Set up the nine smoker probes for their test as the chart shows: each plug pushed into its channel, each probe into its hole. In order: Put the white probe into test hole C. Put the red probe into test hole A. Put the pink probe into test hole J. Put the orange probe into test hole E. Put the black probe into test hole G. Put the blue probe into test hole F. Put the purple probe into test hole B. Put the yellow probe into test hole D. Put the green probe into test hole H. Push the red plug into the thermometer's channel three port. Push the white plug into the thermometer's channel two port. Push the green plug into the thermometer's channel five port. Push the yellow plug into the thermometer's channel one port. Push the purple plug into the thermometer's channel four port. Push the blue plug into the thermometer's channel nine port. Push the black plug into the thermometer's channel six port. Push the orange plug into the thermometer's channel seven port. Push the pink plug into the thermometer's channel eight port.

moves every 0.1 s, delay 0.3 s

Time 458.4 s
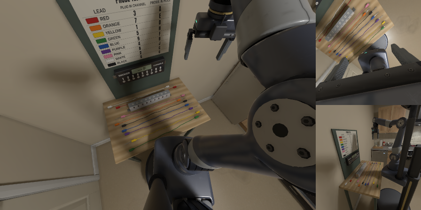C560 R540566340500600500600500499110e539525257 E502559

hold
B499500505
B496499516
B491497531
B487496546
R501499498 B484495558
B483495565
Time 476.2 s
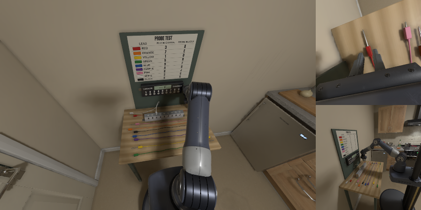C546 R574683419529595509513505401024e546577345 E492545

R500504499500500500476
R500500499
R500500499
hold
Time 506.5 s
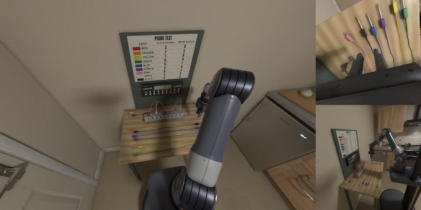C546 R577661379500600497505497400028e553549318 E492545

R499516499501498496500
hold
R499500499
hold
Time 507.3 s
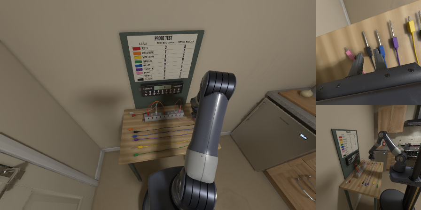C546 R581680379530595503513499401028e550556327 E492545

R500515499
R500508499
R500503499500500500472
hold
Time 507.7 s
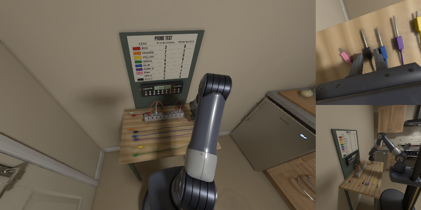C546 R581688379530595504514499401028e551561332 E492545

hold
hold
hold
hold
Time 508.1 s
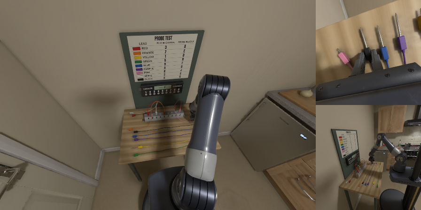C546 R581690379530595504514499401014e552562333 E492545

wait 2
R499484498500502504500
R497466497499504509500
R493451495499509517500
R486446494499514525500
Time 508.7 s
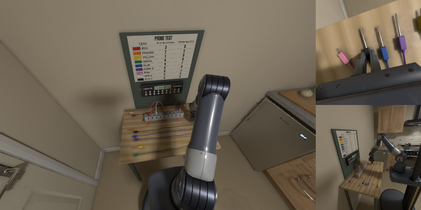C546 R581690379530595503514499401012e552562333 E492545

R479446496500516530500
R473449499502517532500
R468452503504518532500
R466456506506518531500
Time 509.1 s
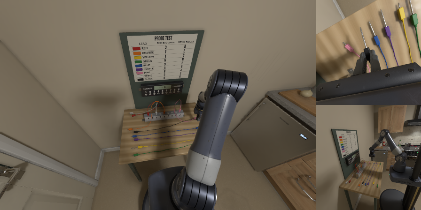C546 R577669378502600500498500400012e554552322 E492545

R463461509508519530500
R461466512510520529500
R459472516512522528500
R459478520514523526500
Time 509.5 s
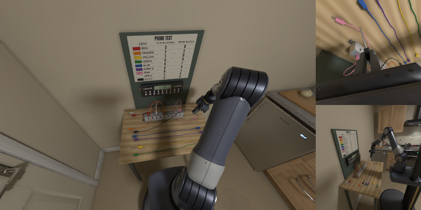C546 R565651379464593509474500403012e556546312 E492545

R460488522515523523500
R463496523516523520500
R469506522515523515500
R474515520513521511500
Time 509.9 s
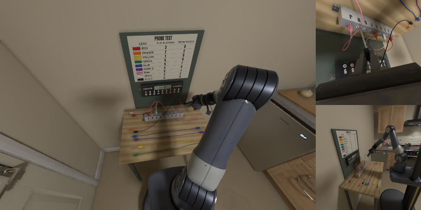C546 R546638387437564544442499419012e555542307 E492545

R479526518511518509500
R483535515509516507500
R490536509506511503500
R496531504503506501500
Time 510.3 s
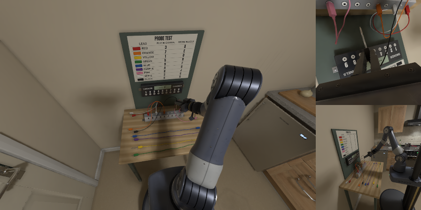C546 R533643397445540574419499441012e551544312 E492545

R499518500
R500506499
hold
hold
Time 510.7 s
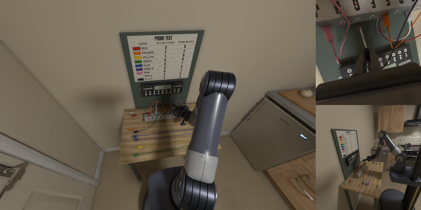C546 R529657400455532583412499453012e550555327 E492545

R500500499
R500501499
R500505499
R500508499
R500506499
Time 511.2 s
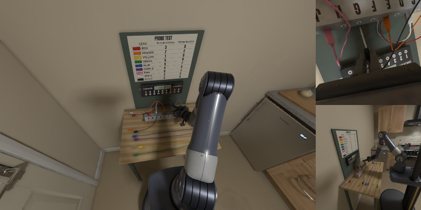C546 R529657400455532583412499453012e550557328 E492545

hold
hold
R500509499
R500519499
